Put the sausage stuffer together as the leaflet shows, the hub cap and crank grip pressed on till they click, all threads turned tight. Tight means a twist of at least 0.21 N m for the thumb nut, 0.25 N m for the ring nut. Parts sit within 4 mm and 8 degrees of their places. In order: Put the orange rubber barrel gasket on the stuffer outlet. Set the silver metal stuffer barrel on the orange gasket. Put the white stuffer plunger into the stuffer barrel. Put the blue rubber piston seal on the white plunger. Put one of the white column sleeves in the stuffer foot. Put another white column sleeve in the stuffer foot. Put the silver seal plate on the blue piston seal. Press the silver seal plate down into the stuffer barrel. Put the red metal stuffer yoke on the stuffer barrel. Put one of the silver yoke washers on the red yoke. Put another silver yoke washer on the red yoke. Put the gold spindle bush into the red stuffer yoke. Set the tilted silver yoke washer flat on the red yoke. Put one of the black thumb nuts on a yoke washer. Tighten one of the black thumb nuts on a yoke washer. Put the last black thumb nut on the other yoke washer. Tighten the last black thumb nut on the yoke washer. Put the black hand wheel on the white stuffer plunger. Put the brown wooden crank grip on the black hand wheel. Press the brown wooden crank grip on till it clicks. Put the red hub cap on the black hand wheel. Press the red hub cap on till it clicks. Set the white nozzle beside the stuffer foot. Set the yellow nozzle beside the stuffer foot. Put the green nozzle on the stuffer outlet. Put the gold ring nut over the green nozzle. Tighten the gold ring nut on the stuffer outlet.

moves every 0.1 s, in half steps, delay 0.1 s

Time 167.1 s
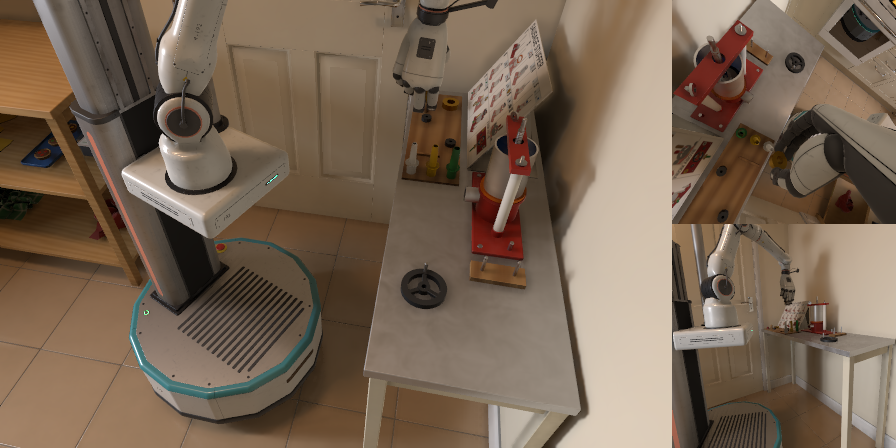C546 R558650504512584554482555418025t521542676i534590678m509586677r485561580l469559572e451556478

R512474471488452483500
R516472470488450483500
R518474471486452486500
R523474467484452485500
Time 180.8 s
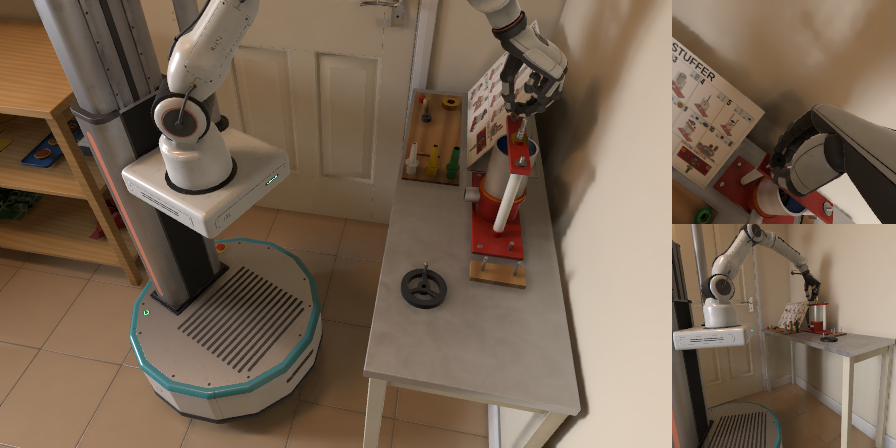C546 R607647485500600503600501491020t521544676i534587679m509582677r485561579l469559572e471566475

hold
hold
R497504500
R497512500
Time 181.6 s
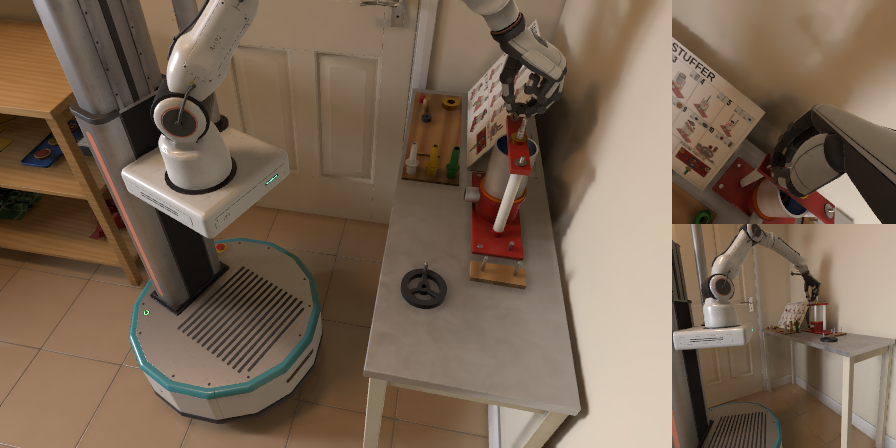C546 R607647485501600502600499491019t521545676i534588678m508582677r485561579l469559572e471566475

hold
hold
R496504499
R496492499
R496492499
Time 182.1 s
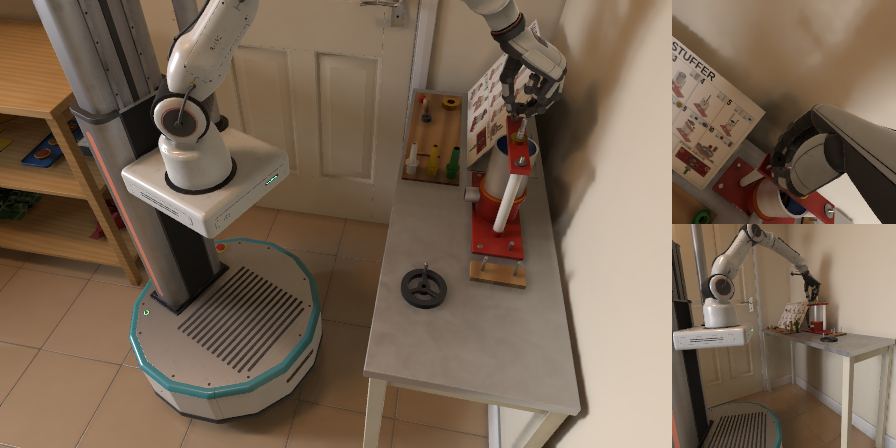C546 R607647485500600502600500491019t521544676i534588678m508582677r485561579l469559572e471567476

R496492499
hold
Ri497487495
hold
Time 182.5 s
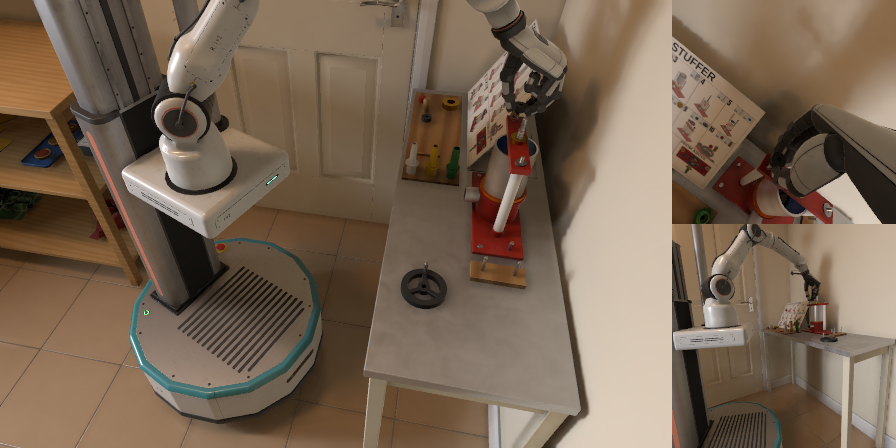C546 R607646485500600502600500491019t521544676i534588678m508582677r485561579l469559572e471567476

R496500499
R494502498501500498500
R495506496
R497508498
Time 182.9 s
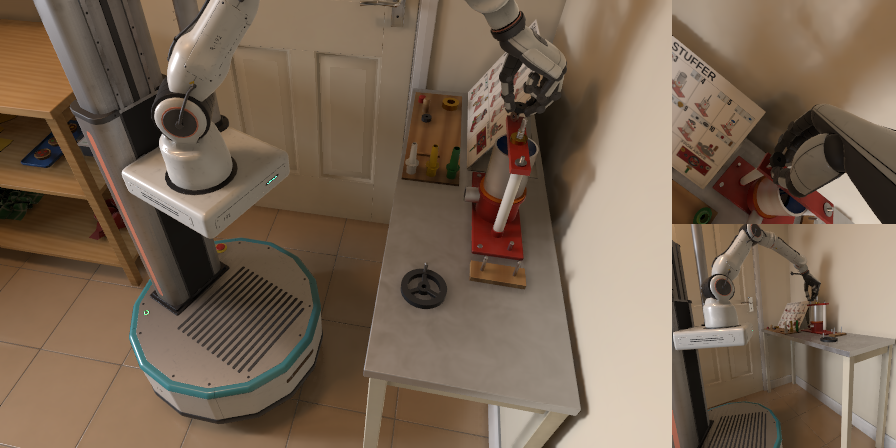C546 R607647485500600502600500491019t521544676i533588678m508582677r485561579l469559572e471566475

hold
R498506499
R497506500
hold
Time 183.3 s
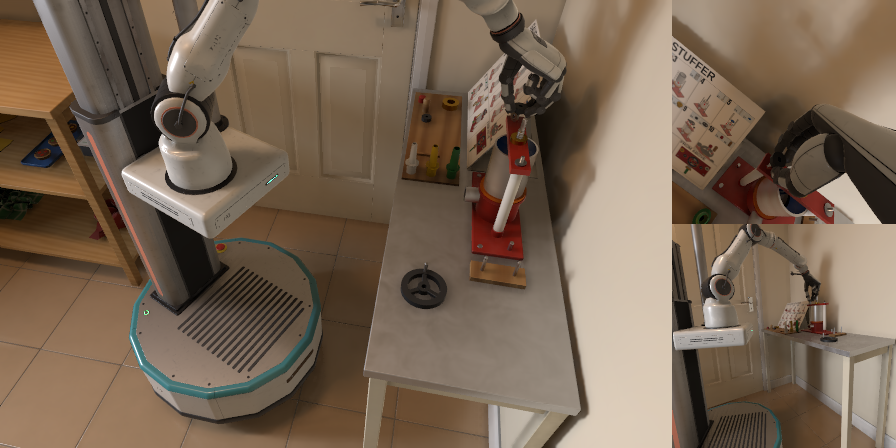C546 R607647485501600502600499491019t521544676i533588678m508582677r485561579l469559572e471566475

R496506502
R496506502
R493508502
R493508499
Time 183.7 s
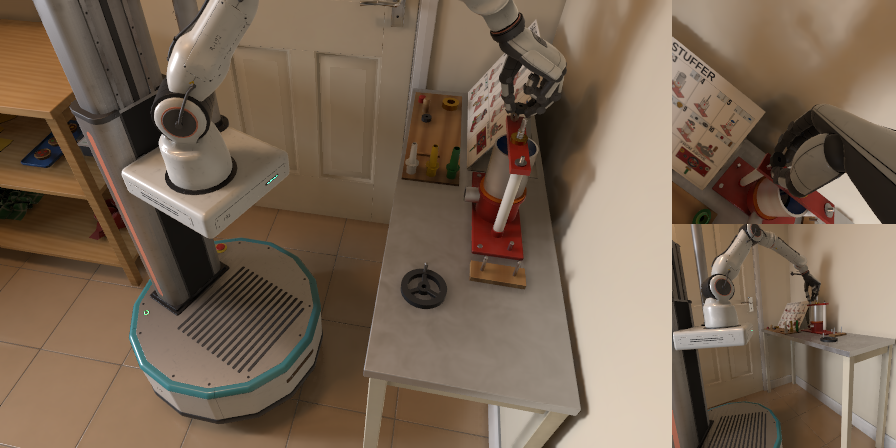C546 R607647485501600502600499491019t521544676i533588678m508582677r485561579l469559572e471566475

hold
R495508496
Ri498486496m501497499
R497508498
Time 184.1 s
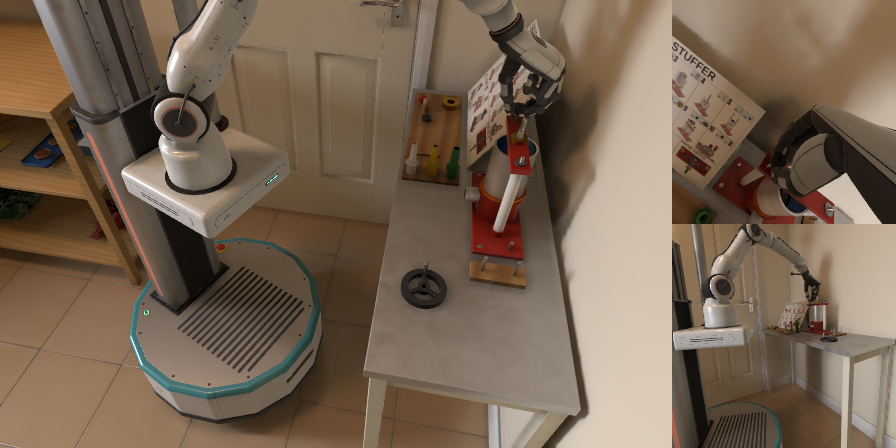C546 R607647485501600502600499491019t521544676i533588678m508582677r485561579l469559572e470566475

R498508499
R500510500
R497516500
R494520501
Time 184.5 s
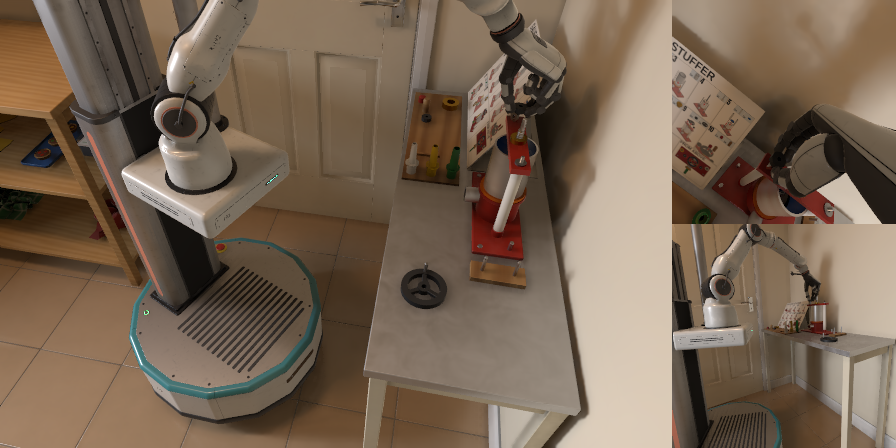C546 R607647485501600503600499491019t521544676i534588678m509582677r485561579l469559572e471566475

R494520501
hold
hold
hold
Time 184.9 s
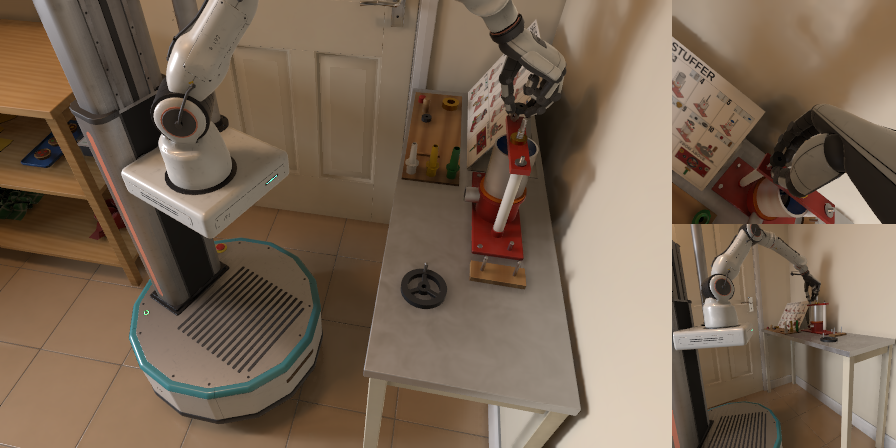C546 R607647485501600503600499491019t521545676i534588678m509582677r485561579l469559572e471566475

R494506501
R494492501
R496492499
hold
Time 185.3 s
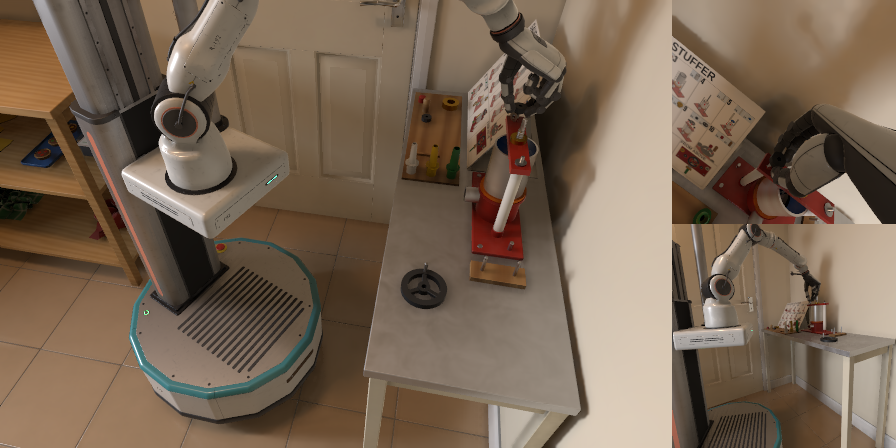C546 R607647485500600502600500491020t521544676i534588678m509583677r485561579l469559572e471566475

hold
hold
R497504500
R497508500
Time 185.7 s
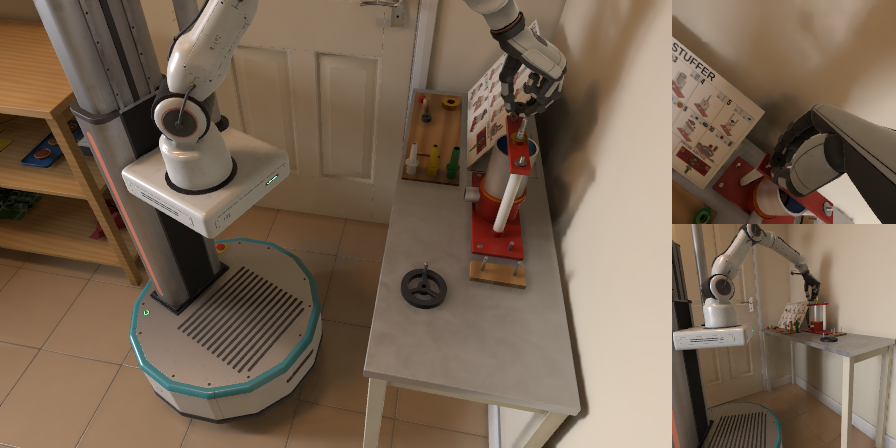C546 R607647485500600502600500491020t521544676i534588678m509583677r485561579l469559572e471566475

R497508500
R498506499
hold
R498506503
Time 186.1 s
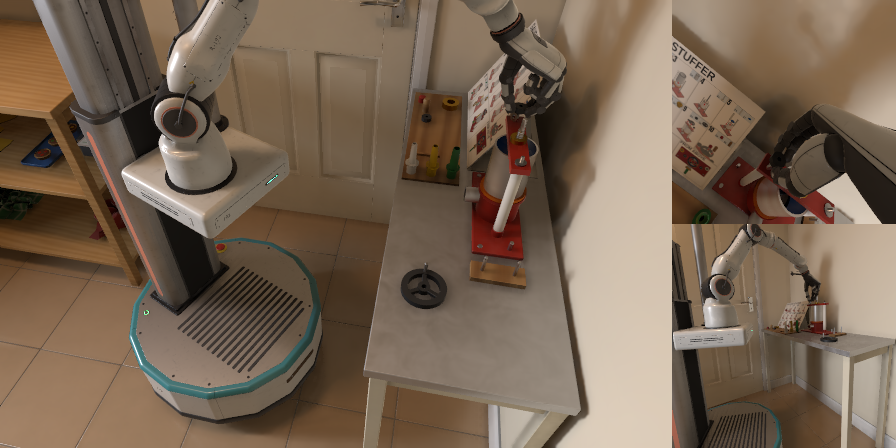C546 R607647485501600502600500491020t521544676i534588678m509582677r485561579l469559572e471566475

R495506503
R493506502
R492506501
R493506499500500500500
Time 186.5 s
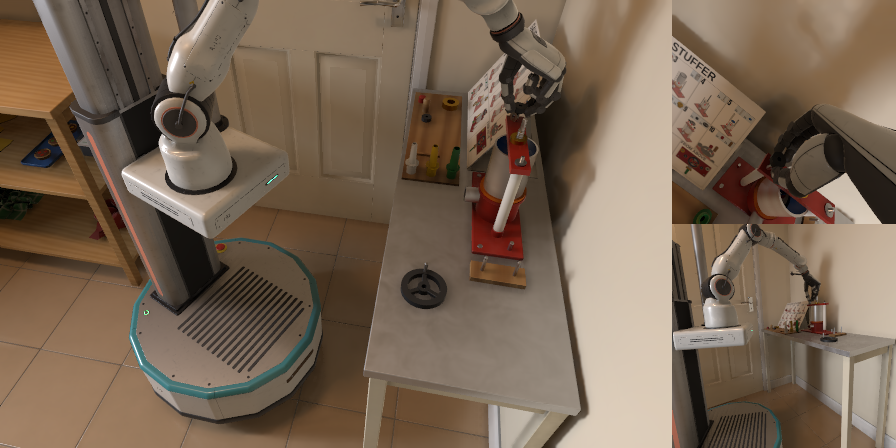C546 R607647485501600502600499491020t521544676i534588678m509582677r485561579l469559572e471566475

R494508498
R495508496
R495508496
R498508496
